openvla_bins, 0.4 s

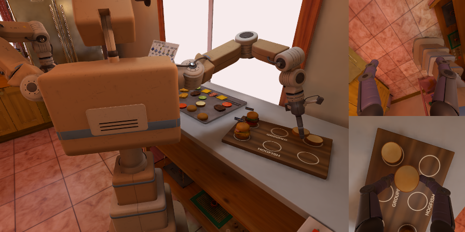R 523 62 818, 35 87 33, -40 46 -79, 52, tips 0 -34 146, 0 34 147. L -612 -127 1037, 5 87 48, 99 -11 9, 126, tips 0 75 146, 0 -74 147. Base. Camera 572, -5 -87 -49

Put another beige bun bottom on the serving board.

131 174 89 128 127 127 74 128 128 128 128 128 128 128 128 128 128 128 128 255 128 128 128 128 128 128 128 128 128
